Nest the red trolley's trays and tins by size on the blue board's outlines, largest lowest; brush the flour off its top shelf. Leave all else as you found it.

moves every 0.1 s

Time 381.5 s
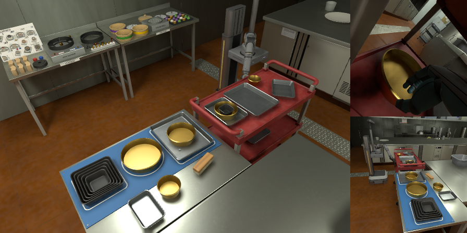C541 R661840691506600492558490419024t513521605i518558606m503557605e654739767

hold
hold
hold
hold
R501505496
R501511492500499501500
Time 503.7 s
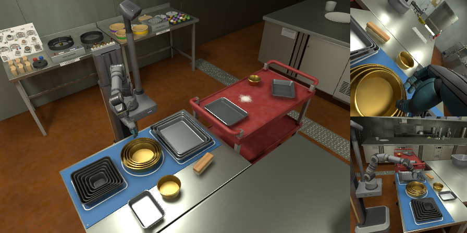C541 R430745499500600500558500419024t513521605i518557605m503558606e401699599

B546462500
B542464500
B534471500
B522481500
B511492500
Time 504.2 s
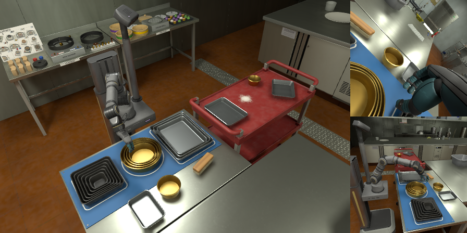C541 R428746477500600500558500419024t513521605i518557605m503558606e399699575

B513495500
B525491500
B539484500
B543482500
B537485501
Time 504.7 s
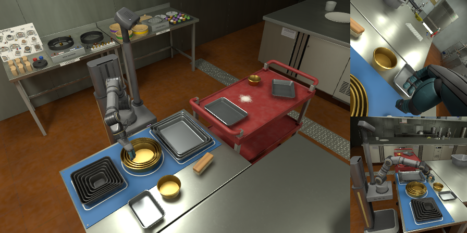C541 R433746461500600500558500419024t513521605i518557605m503558606e402699561

B523491501
hold
hold
hold
hold
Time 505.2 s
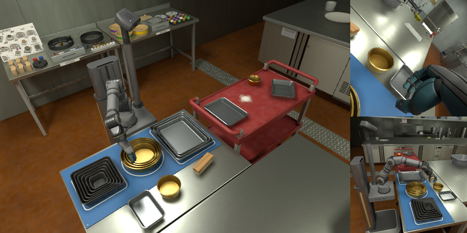C541 R434745458500600500558500419024t513521605i518557605m503558606e404699555

hold
hold
R501501500
R509507499
R520515498
R536527497499500499500
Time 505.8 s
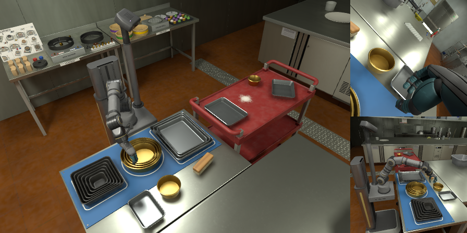C541 R436748457500600500558500419024t513521605i518557605m503558606e404699554

R548536496
R557544496498500498500
R561546496
R563548496498500498500
R561547496498500499500
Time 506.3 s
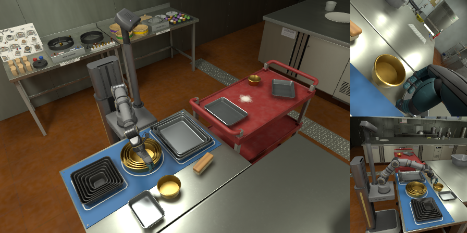C541 R457764455502600498558497419024t513521605i518557605m503558606e411703549

R554541496498500499500
R544533497498500499500
R529522498
hold
hold
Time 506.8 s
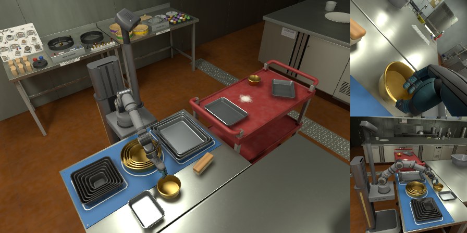C541 R471774454503600496558496419024t513521605i518557605m503558606e419710544

R502501500
hold
hold
R501507499
R501514498499500499500
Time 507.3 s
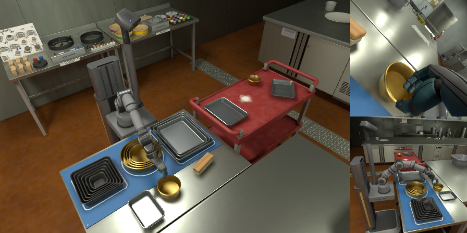C541 R471775454503600496558495419024t513521605i518557605m503558606e419710543

R502521498
R501523498
R502523498500500500500
R502522496
R504520495
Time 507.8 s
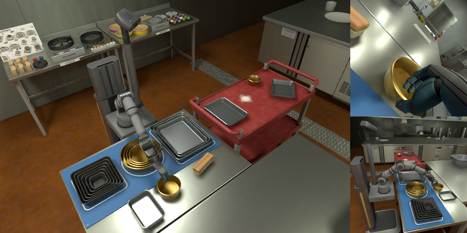C541 R472783453503600496558495419024t513521605i518557605m503558606e420712541

R504518495
R503512496
hold
hold
hold
hold
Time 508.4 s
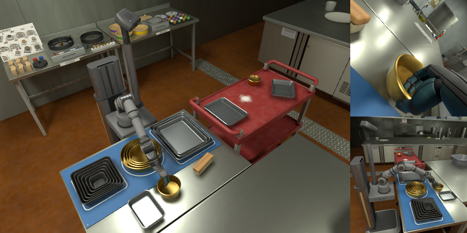C541 R473787451503600496558495419024t513521605i518557605m503558606e421715539

Rt501514499i500492500m500491500
R500500500t502516499i500484494m501484493
Ri499484494m501484492
Rt501510499i499484493m501485491
Ri499486491m501486490
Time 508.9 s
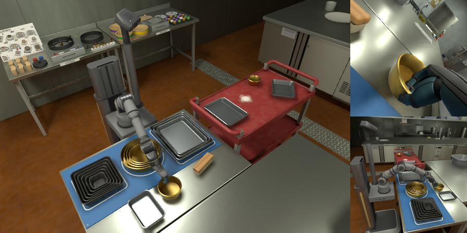C541 R473787451503600496558495419000t514531605i518542600m505542599e421715539

Rt500511497i499486491m500487490
Rt501518493i499486490m500489490
Rt501522492i499487490
Rt500525490i498487490
Rt501529487
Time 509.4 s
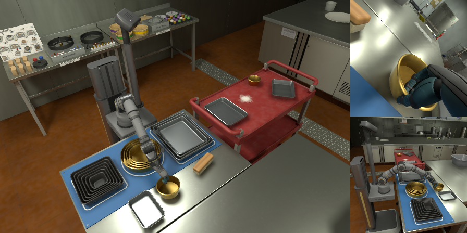C541 R473787452503600496558495419000t514528606i517537597m504537595e421715539

hold
hold
R500491500
R500482500
R500470500501500500500
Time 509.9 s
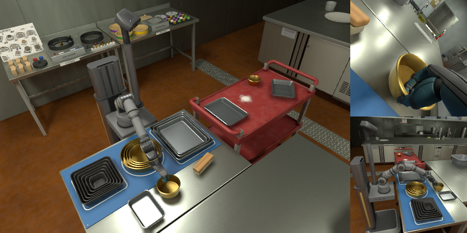C541 R473786452503600496558495419000t514528606i518537597m504537595e421715539

R499461500501500501500
R499453500
R499449500501500501500
R500452499
R500461499
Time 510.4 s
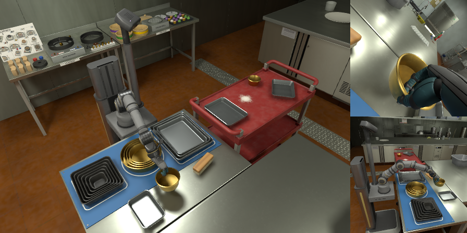C541 R473768452502600497558496419000t514528606i518537597m504537595e421712542

R500474500
R499485500
hold
hold
hold
hold
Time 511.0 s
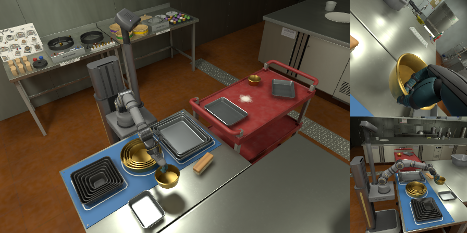C541 R473763452502600497558497419000t514528606i518537597m504537595e421711543

B496502500
B485507500
B470514500
R499498503500500500500 B460520500
B458521500
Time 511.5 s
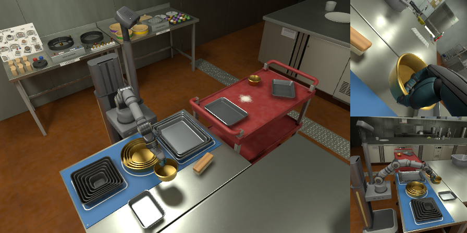C541 R471764462502600497558497419000t514528606i518537597m504537595e419711553

B465517500
B480510500
B488503500
B482500500
B466499500
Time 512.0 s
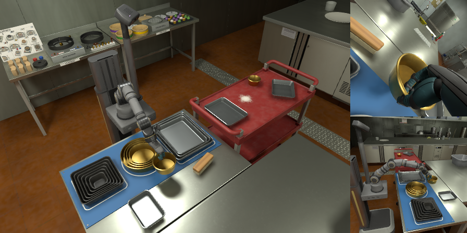C541 R469765474502600498558498419000t514528606i518537597m504537595e416711565

B451500500
B443500500
B442500500
B449500501
B461500501
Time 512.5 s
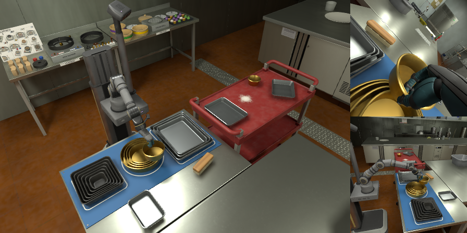C541 R452763497502600498558497419000t514528606i518537597m504537595e401711586

R501500498 B478500500
hold
hold
hold
hold
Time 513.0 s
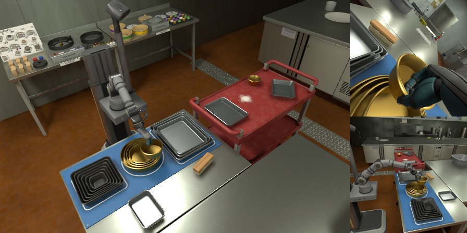C541 R450764500502600498558497419000t514528606i518537597m504537595e397711591

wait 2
R498499500
R491500502502500501500
R482500505503500502500
R469501509506500503500
R459501512508500504500
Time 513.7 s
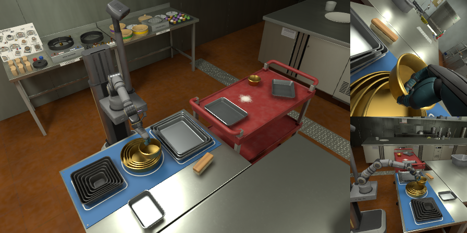C541 R446764501500600500558500419000t514528606i518537597m504537595e396710591

R458501512508500504500
R462501511508500503500
R475500507
R486500504503500501500
hold
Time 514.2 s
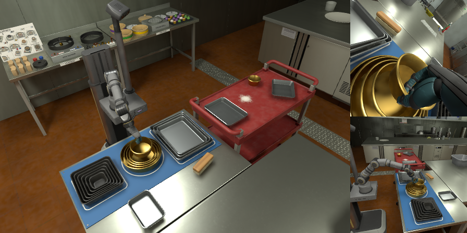C541 R434764505497600509558509419000t514528606i518537597m504537595e391706594

hold
hold
hold
R499507500500500501500
R499516500
R499524500
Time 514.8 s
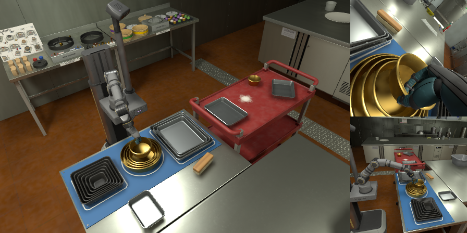C541 R433766505496599509558510419000t514528606i518537597m504537595e391706594

R499527500
R499528500
R499528501
R500526500499500499500
R500524500498500498500
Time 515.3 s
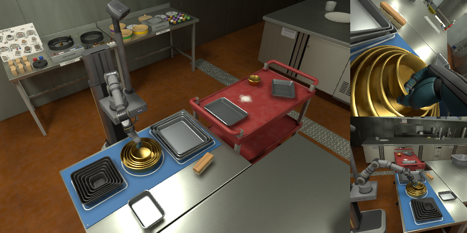C541 R433776506496599509558510419000t514528606i518537597m504537595e391708592

R500520499495500497500
R500516500494500495500
R500510500
hold
R499501500498500499500
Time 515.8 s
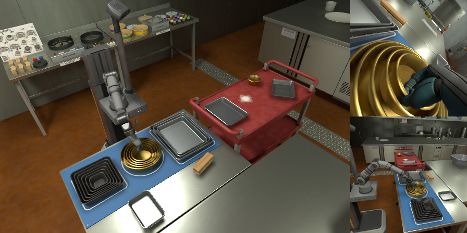C541 R433782505500600504558503419000t514528606i518537597m504537595e389707592

hold
hold
hold
Rt498507498i498490493m500494495
Rt499502500i499497498m500498499
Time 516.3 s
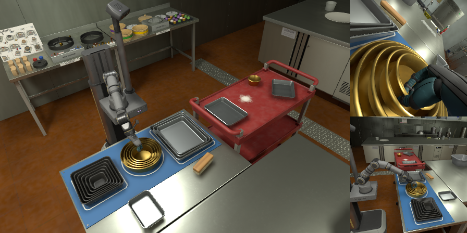C541 R433782505500600503558502419000t513526606i517536597m504537595e389707592

R500499500t500499500i500501500m500501500
R500497500i501503501m500502501
R500490500t501500499i501503501m500503501
R500481500t500499500i501503501m500503501
R500472500t500494499i501509503m499508503
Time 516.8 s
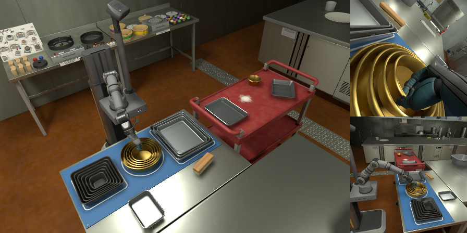C541 R433779505500600503558502419003t513525606i518540598m504540596e389707593

R500464500t500493499i501515506m499513507
R499454501t500496499i500515506m499513507
R498444502499500500500i499511504m500511506
R496435504i499505502m500507503
R496433505498500501500t499501500m500504502
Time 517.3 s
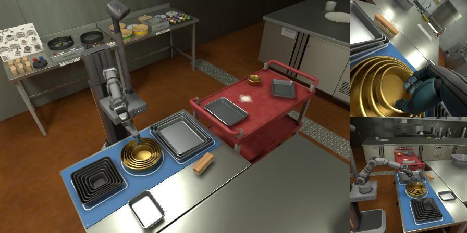C541 R433763506500600502558501419023t513520605i518556604m503555604e388703597

R496439505i500501501
R497451504m500501501
R498468502499500500500
R499482501m500501500
hold
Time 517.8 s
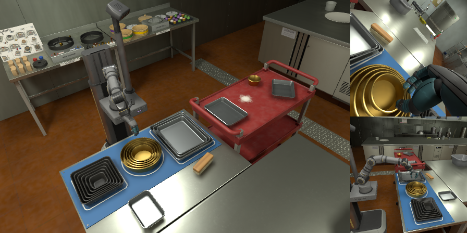C541 R432746507500600500558500419024t513521605i518557605m503557605e388701600

hold
hold
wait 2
B500504500
B499510500
B499518500
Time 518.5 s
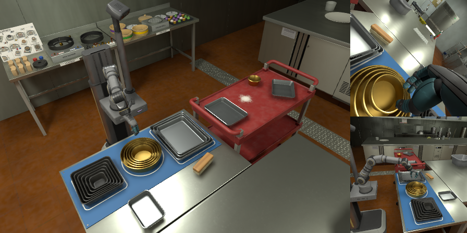C541 R432745508500600500558500419024t512521605i518557605m503558605e389701601

B498525500
B498533500
B497540501
B496547501
B496552501
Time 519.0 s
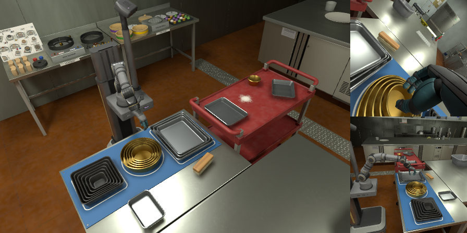C541 R444745517500600500559500419024t512521605i518557605m503558605e402701612

B496558500
R500500500 B495563500
B495568500
B494572501
B494575501
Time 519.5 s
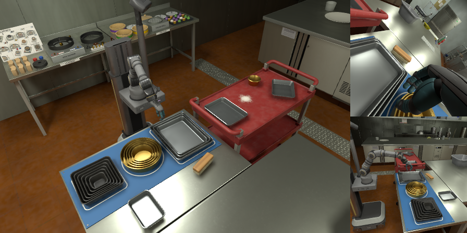C541 R470745540500600500559500419024t512521605i518557605m503558605e426701633

B494577501
B494578501
B494579501
B494580501
B494579501
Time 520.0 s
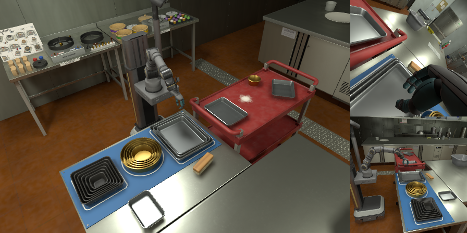C541 R497745563500600500559500419024t512521605i518557605m503558605e456701658

B494577501
B495575500
B495572500
B495568501
B495564501
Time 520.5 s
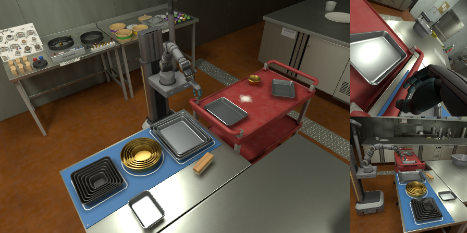C541 R529745589500600500559500419024t512521605i518557605m503558605e484701682

B496559501
B496554500
B496547500
B497541500
B497533501
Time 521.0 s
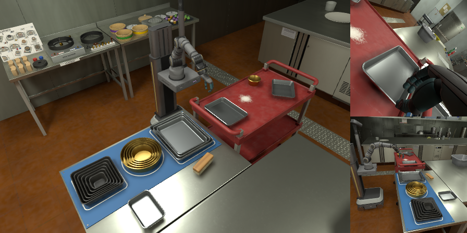C541 R547745605500600500559500419024t512521605i518557605m503558605e503701699

B498526501
B498519500
B499512500
hold
hold
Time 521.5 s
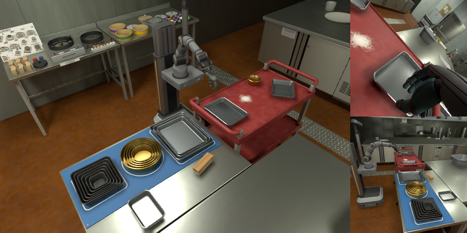C541 R555745612500600500559500420024t512521605i518557605m503558605e510701705

hold
hold
hold
R501508496499500499500
R502518491498501498500
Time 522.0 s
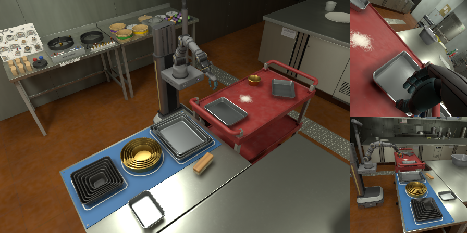C541 R555746611500600500559500420024t512521605i518557605m503558605e510701705

R504533484496502497500
R505543479494502496500
R505544479494502495500
R504539482494502496500
R502526488
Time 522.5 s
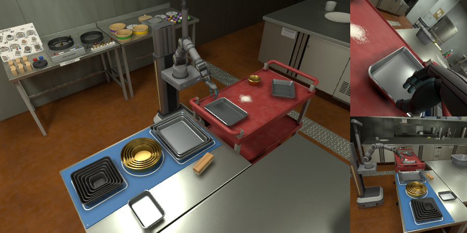C541 R557760604505600493557492418024t512521605i518557605m503558605e510704700

hold
hold
hold
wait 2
R501507498
R502514497500500499500
